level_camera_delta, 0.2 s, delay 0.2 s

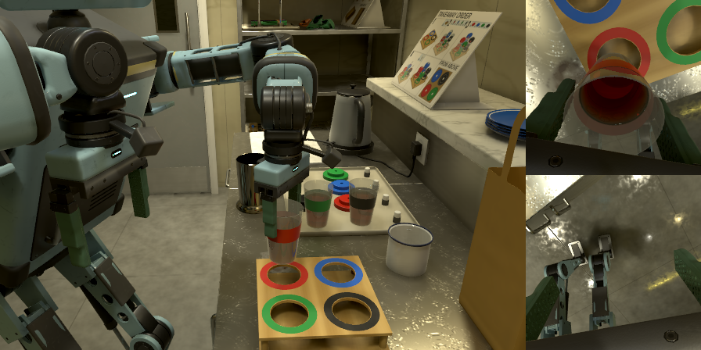R -194 263 439, 0 100 0, -32 0 -95, 110. L 31 363 634, 0 100 0, -55 0 -83, 71. Base. Camera 517, -1 40 92, 100 1 0

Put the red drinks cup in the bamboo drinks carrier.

R500500501 L502514491500500500491 B500500500
